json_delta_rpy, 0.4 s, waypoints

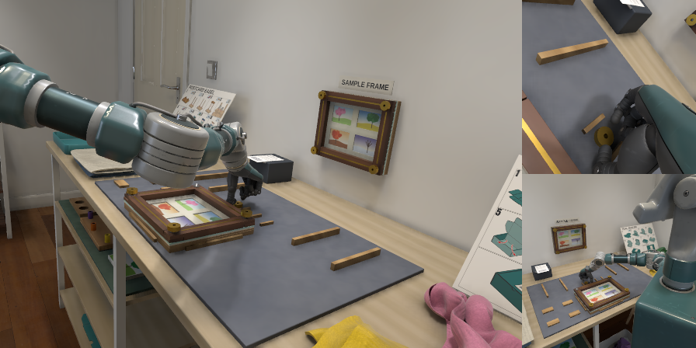R 625 -355 822, 0 1 -100, 100 -3 0, 18, tips 17 24 107, 17 70 108, 6 44 74, -10 40 66, -21 39 60. Base. Camera -231 -837 1188, 86 43 -27, 47 -88 10

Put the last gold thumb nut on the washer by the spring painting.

{"arm": {"position": {"x": 0.1, "y": 0.8, "z": -18.7}, "thumb": {"thumb_x": -0.6, "thumb_y": -0.1, "thumb_z": -0.3}, "index": {"index_x": 0.6, "index_y": 0.1, "index_z": -0.7}, "middle": {"middle_x": 0.0, "middle_y": 0.0, "middle_z": 0.1}, "ring": {"ring_x": -0.1, "ring_y": 0.0, "ring_z": -0.7}, "little": {"little_x": 0.2, "little_y": 0.0, "little_z": 0.0}}, "base": {"forward": -0.1, "left": -0.1, "turn_left": 0.0}}
